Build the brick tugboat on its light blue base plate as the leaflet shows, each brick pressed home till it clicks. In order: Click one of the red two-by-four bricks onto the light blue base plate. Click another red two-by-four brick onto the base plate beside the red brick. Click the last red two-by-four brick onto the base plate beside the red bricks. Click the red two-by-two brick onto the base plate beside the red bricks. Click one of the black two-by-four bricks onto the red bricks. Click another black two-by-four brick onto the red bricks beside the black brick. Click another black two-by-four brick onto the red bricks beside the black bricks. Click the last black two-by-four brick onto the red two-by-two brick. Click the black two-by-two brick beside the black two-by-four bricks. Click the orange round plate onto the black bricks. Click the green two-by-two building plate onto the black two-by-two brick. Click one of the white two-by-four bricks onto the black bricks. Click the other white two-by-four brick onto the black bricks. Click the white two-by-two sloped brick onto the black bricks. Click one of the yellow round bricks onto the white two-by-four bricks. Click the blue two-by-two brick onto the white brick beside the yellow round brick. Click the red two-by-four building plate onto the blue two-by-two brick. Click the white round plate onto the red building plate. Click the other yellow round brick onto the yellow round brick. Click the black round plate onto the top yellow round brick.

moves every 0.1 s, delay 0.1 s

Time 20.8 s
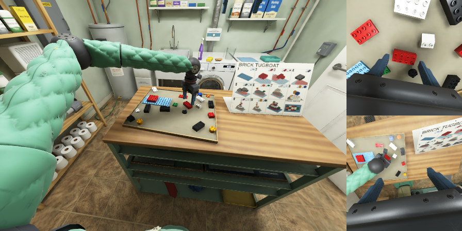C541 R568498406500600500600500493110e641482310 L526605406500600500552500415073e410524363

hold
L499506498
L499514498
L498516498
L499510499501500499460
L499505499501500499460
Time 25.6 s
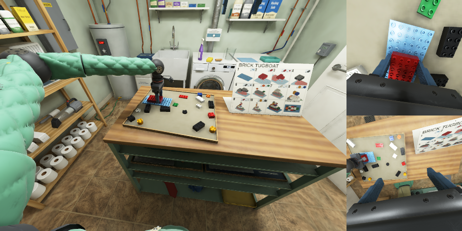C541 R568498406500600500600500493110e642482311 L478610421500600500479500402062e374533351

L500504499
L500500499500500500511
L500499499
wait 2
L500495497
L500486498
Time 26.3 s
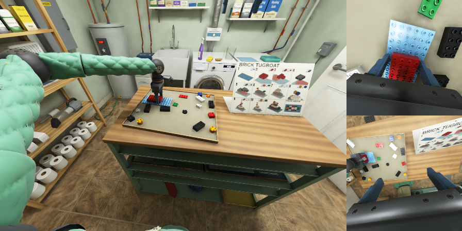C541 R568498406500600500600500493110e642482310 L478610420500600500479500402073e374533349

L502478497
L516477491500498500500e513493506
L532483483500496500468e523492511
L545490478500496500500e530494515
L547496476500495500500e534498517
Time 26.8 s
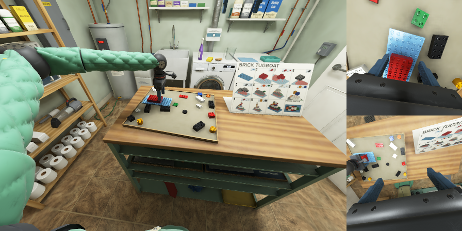C541 R568498406500600500600500493110e642482310 L484602417500600500482500402073e377528351

L548500475500495500500e535501517
L547501475500495500500e535501516
L547501475500496500500e538501516
L546500475500496499500e538501515
L547500475500495499500e539502514
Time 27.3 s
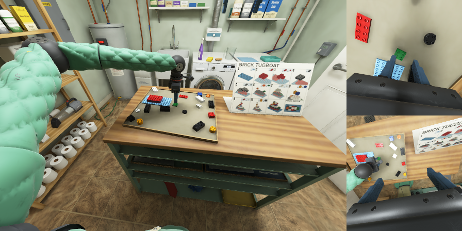C541 R568498406500600500600500493110e642482310 L509602405499600500490500400041e393525358

L547500475500495500500e542503514
L547501475500496500500e543504513
L548500475500496499500e545504512
L546500475500495499500e543504510
L546500475500495500500e545504509
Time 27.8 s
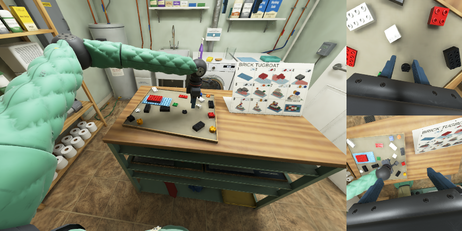C541 R568498406500600500600500493110e641482310 L533603393500600500499500400041e413524364

L544501476500496500500e544503507
L540502478500496499500e542506506
L532501483500497499500e532506504
L522501488500498499500
L511500493
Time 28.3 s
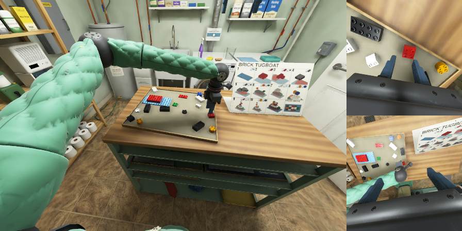C541 R568498406500600500600500493110e641482310 L555604382500600500506500400041e432523366

L502499497500499500500
hold
L499498499
L500500499
L499507499
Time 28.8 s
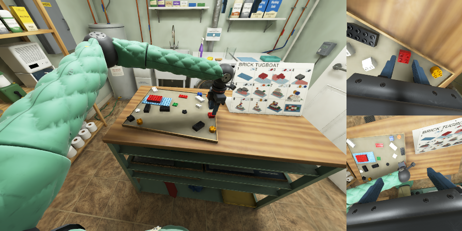C541 R567498406500600500600500493110e641482310 L558605380500600500508500400041e435523367

L499514499
L498515499
L499511499500499499500
L499506499
hold
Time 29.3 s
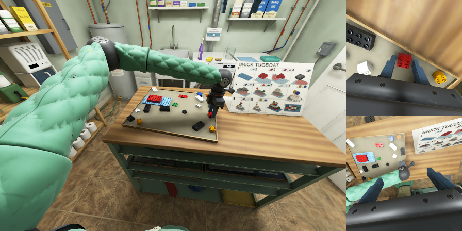C541 R567498406500600500600500493110e641482310 L558611380500600500508500400041e435527367

hold
L499498499500500500460
hold
hold
hold
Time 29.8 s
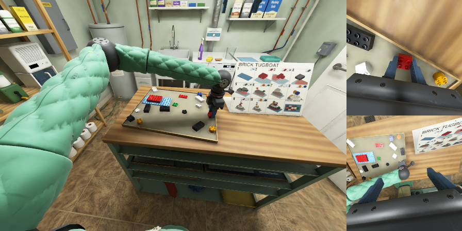C541 R567498406500600500600500493110e641482310 L558611380500600500508500400031e435527368

L499496499
L498487500e504498500
L495477501500501500500e499491498
L481474508500503500500
L466479516500505500500
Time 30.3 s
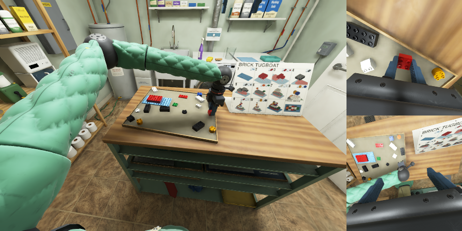C541 R567498406500600500600500493110e641482310 L557606381500600500507500400030e434524367

L455486523500505500500
L451493525500505500500e462505496
L450497525500505500500e463505495
L452497525500505500500e463507494
L451497525500505501500e465510494
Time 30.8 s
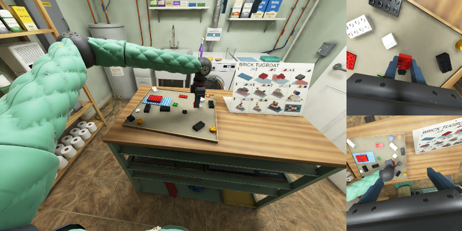C541 R568498406500600500600500493110e641482310 L534601393501600500498500400030e415523364

L451497525500506501500e467509493
L451497525500506500500e468508492
L449497525500505500500e467509491
L450497524501505500500e470510491
L451497524501505500500e473509491
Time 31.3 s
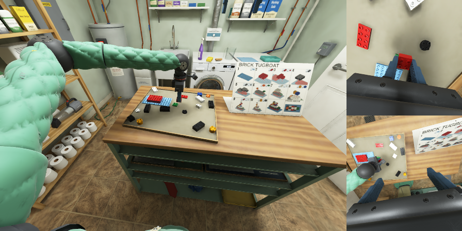C541 R568498406500600500600500493110e642482310 L508600406500600500488500401030e395525358

L454499523500505500500e477510492
L458500522500505500500e480510493
L466502517500504500500e485511495
L475501512e492509498
L488501505e500505501
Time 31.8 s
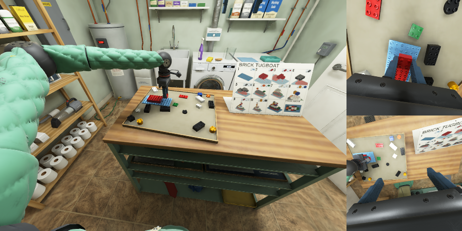C541 R568498406500600500600500493110e642482310 L488601417501600500480500402030e381528352

L496499501e504504503
L500498499501501501500
hold
L500498499500500500500
L500499499
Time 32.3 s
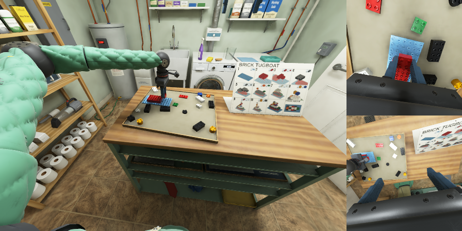C541 R568498406500600500600500493110e642482310 L486601418500600500479500402030e379528352

L500505499
L501510499
L501511498
L501509499
L499508499
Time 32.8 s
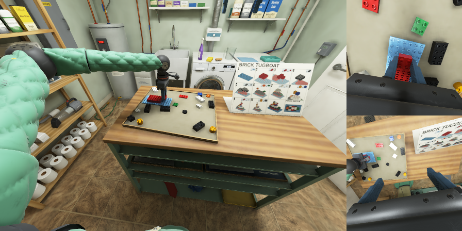C541 R568498406500600500600500493110e642482310 L486605418500600500480500402030e379530352

L498507499
L498505499
L499505499
L499505499
L500506499
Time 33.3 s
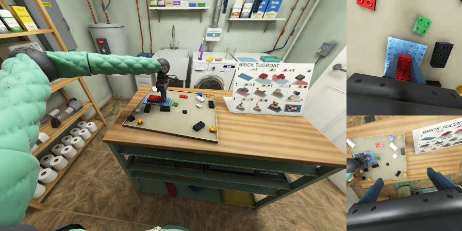C541 R568498406500600500600500493110e642482310 L486609418500600500480500402030e379532353

L500506499
L500507499
hold
hold
L499502499e505502503
L499500499500500500511
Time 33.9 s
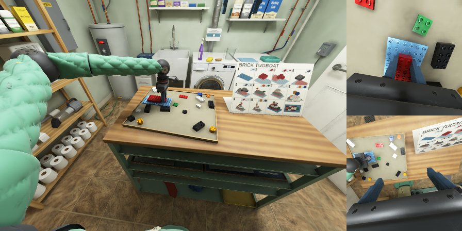C541 R568498406500600500600500493110e642482311 L486610419500600500480500402030e379533353

L500499499
hold
hold
L499496499
L499486499
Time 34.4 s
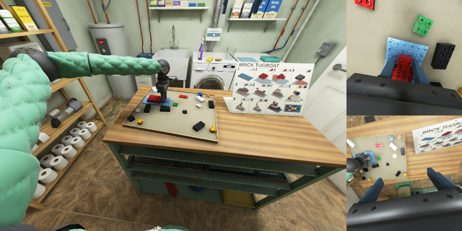C541 R568498406500600500600500493110e642482310 L486610418500600500480500402041e379532353

L498476497
L489473489500498500500
L478478479500496500532e482492488
L468489471500494500500e470496481
L463499467500493500500e465503478
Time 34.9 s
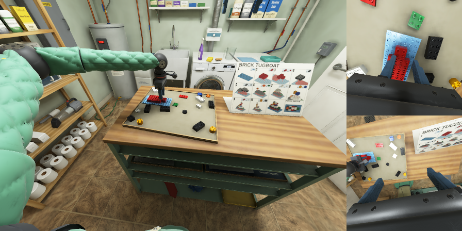C541 R568498405500600500600500493110e642482310 L481601414500600500482500402043e374528349

L462506466500493500500e466508478
L466508469499493500500e469509479
L473508475499494500500e477509484
L481507482500496500500e485507489
L492504491
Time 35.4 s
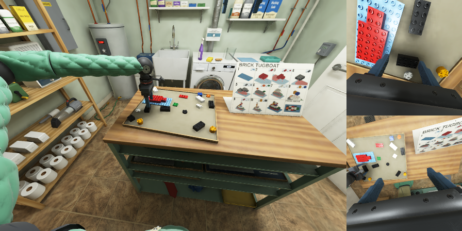C541 R568498406500600500600500493110e642482310 L464604399500600500494500400073e356530336

L498501496
hold
hold
L500506499
L500514499
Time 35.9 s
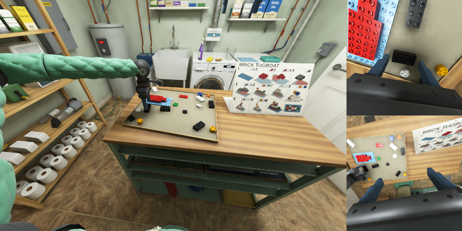C541 R568498406500600500600500493110e642482310 L462605397500600500496500400073e353530334

L499516499
L500511499
L500506499
hold
hold
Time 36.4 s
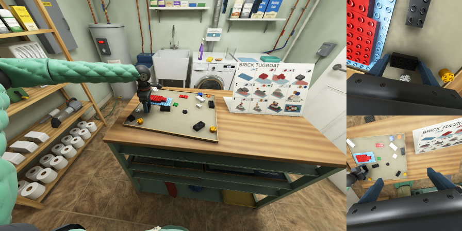C541 R568498406500600500600500493110e642482310 L462611397500600500496500400073e353533335

L501498499500500500460
L501498499500500500460
L501498499500500500460
L500498499500500500490
L500497499500500500490
L500489499500500500490
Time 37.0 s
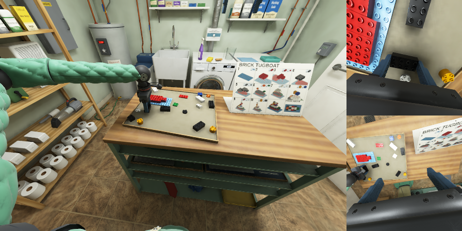C541 R568498406500600500600500493110e642482310 L462611397500600500496500400062e353533335

L500479501500501500500e505493503
L499472510500503500500e507490504
L499471521500505500500e512491508
L498480534500507500500e516497513
L497491542500507500500e520502517
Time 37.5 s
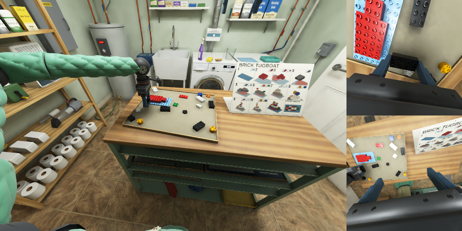C541 R568498406500600500600500493110e642482310 L461602401501600500492500400062e355529335

L496499544500506500500e520507518
L496502538501506501500e520507517
L497501530501505501500e518506515
L498501520501503500500e514507512
L499500510e509506508
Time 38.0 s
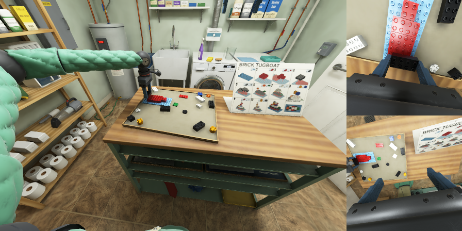C541 R568498406500600500600500493110e642482310 L459601421500600499480499402062e362530341

Le507504506
hold
hold
L501502499
L501505499
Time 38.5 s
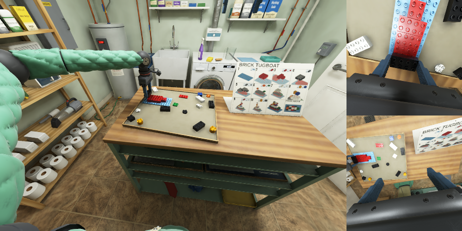C541 R568498406500600500600500493110e642482310 L459601424500600500480500402062e363530342

L500507499
L500505499
L500505498
L500505498
L500507498
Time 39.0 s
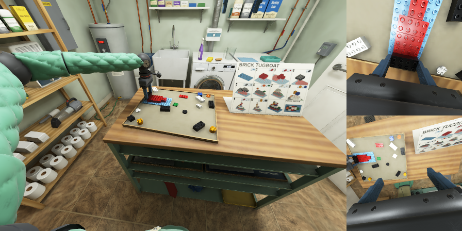C541 R568498406500600500600500493110e642482310 L459604424500600500480500402062e363532342

L500508499
hold
hold
L500502498
L500500498500500500511
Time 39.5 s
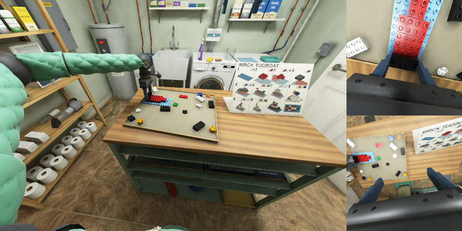C541 R568498406500600500600500493110e642482311 L459605425500600500480500402062e363533343

hold
hold
L500497499
L500495499
L501486499
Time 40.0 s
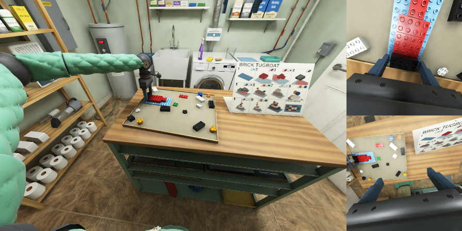C541 R568498406500600500600500493110e642482310 L459605424500600500480500402073e363533342

L504476498e509492505
L521476496e519489511
L540484493500499500500e530492519
L553493491e539497525
L556498491500499500500e541499525
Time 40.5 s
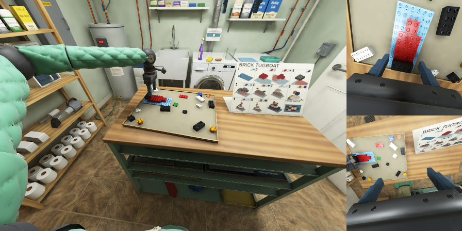C541 R568498406500600500600500493110e642482310 L470597422500600500481500402073e368528345

L556502490500499500500e542502524
L557503489500498500500e544504524
L555502489e545505523
L555503490500499500500e546503521
L554503490500499500500e548504520
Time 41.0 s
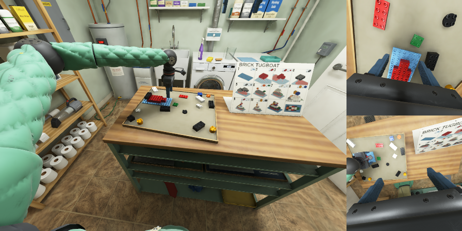C541 R568498406500600500600500493110e642482310 L498599418500600500483500402073e387526355

L556503490e549507519
L554503490500499499500e548508517
L554503490501498499500e550506515
L555502491e551505513
L555502490500499500500e553508512
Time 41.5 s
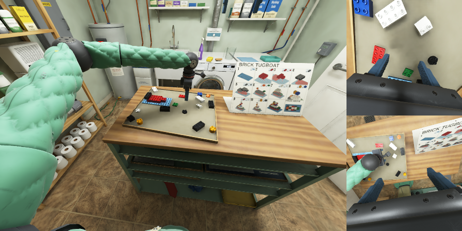C541 R568498406500600500600500493110e642482310 L527601414500600500485500401073e409526363

L553502490500499500500e552510510
L555504490e554511508
L551503491500498499500e551511506
L547503491e548510504
L537503493
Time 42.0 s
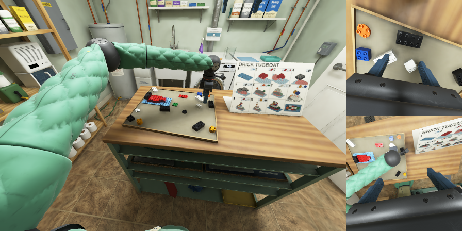C541 R568498406500600500600500493110e641482310 L554603409500600499488499401073e434527367

L526502495
L513501497
hold
hold
hold
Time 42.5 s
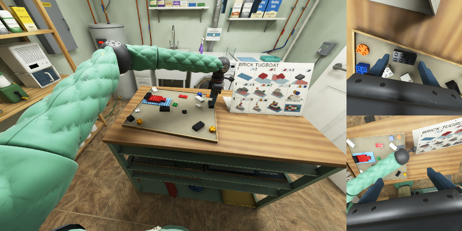C541 R567498406500600500600500493110e641482310 L564605408500600500488500401073e445529368

hold
hold
hold
L498498499
hold
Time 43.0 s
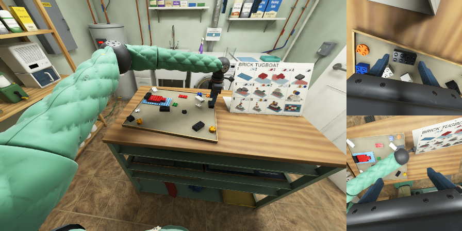C541 R567498406500600500600500493110e641482310 L564605408500600500488500401073e445529368

hold
hold
hold
L499507499
L499514498
L498516498
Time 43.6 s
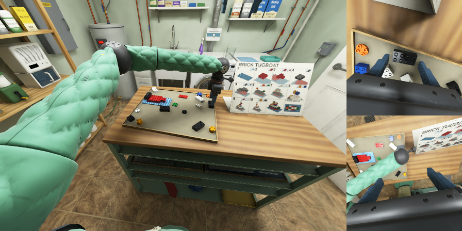C541 R567498406500600500600500493110e641482310 L564607408500600499488500401073e445530368

L499511499501499500500
L499505499
hold
L499498499
L499498499500500500460
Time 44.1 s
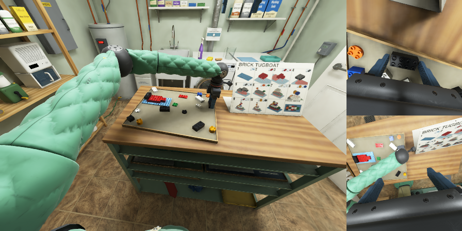C541 R567498405500600500600500493110e641482310 L564611408500600500489500401073e445533369

L499499499500500500460
L499499499500500500460
L499499499500500500490
L499496499500500500490
L498486500500501500490e504497499
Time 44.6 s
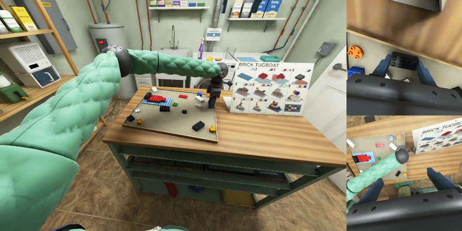C541 R567498406500600500600500493110e641482310 L564611408500600500489500401062e445533369

L494474500e500490498
L477471502e484492499
L459476505500501500500e468495499
L446484508e457498498
L443491508500501500500e456502497
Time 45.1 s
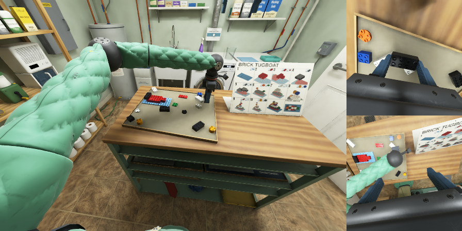C541 R567498405500600500600500493110e640482310 L552601410500600501487501401062e436527368

L442495508500501500500e454503495
L442495508499502500500e456504494
L442494508e456504492
L443494507500501500500e458504491
L442494508500502500500e460505490
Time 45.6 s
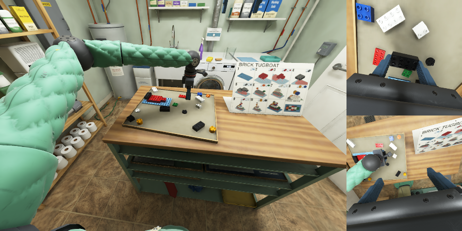C541 R568498405500600500600500493110e641482310 L523598414500600500485500401062e410525363

L442494508e460505488
L441495508500501501500e461506487
L441495508500501501500e462506486
L441495508500502500500e463507485
L441495508e464507484
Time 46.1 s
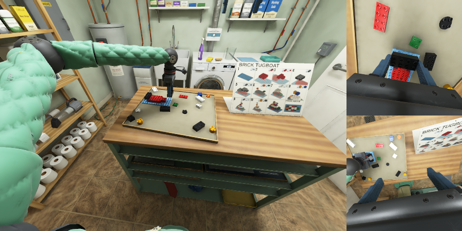C541 R568498406500600500600500493110e642482310 L494596418500600500482500402062e387525355

L445496507500501500500e469507485
L448496507500501501500e473507486
L458500505e479509489
L471502504e488508494
L486502501
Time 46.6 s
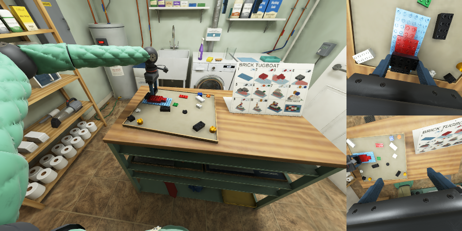C541 R568498406500600500600500493110e642482310 L468596422500600500480500402062e369527345

L496499500
hold
hold
hold
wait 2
L501498499
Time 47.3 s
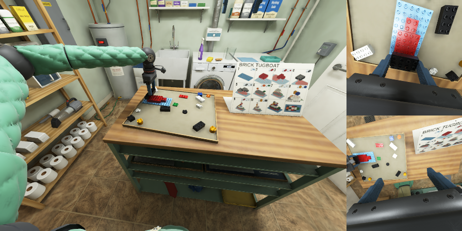C541 R568498406500600500600500493110e642482310 L466596422500600500480500402062e367528344

hold
hold
hold
L501504499
L501510499
L500512499
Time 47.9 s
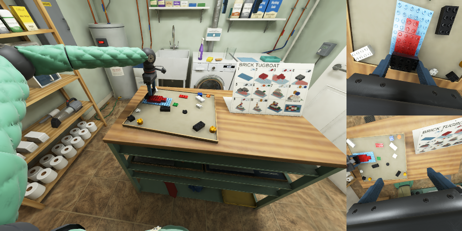C541 R568498406500600500600500493110e642482310 L467598422500600500480500402062e367528344

L500510499
L499507499
L499506499
L499505499
L500505499
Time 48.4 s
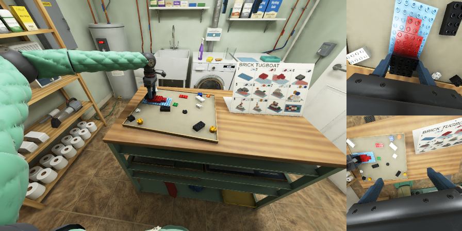C541 R568498406500600500600500493110e642482310 L466603422500600500480500402062e367531345

L500506499
L500507499e506505505
L500509499e506505505
L500511499500500500500
hold
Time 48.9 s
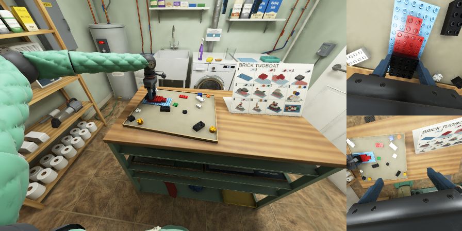C541 R568498406500600500600500493110e642482311 L466605423500600501480501402062e367531346

hold
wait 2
L500504499
L500500499500500500511
L500499499
hold
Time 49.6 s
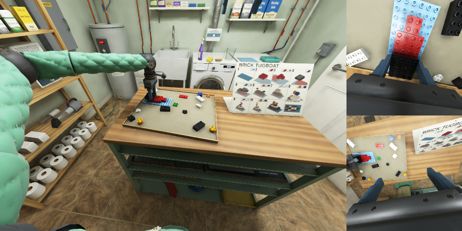C541 R568498406500600500600500493110e642482311 L466605423500600500480500402068e367532345

L500498498
L500495497
L500486498
L503477496500501500500
L515477485500505500500e509491504
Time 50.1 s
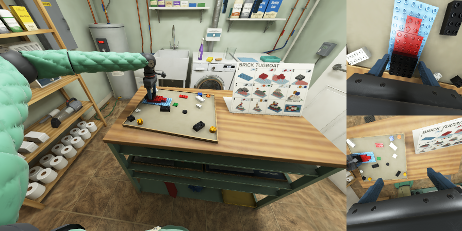C541 R568498406500600500600500493110e642482310 L466602422500600500480500402073e367531345

L530483472500509500500e513493507
L540492463500511500500e518497511
L541499462500511500500e519500512
L540503461499511500500e521501513
L540504461499511500500e523501514
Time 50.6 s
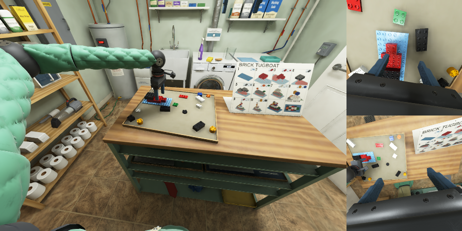C541 R568498406500600500600500493110e642482310 L483597407500600501464501407073e371526347

L541504460500511500500
L541504461500511500500
L540504461500511500500e529505516
L541504462500511499500e532503516
L541505461499511499500e534503516
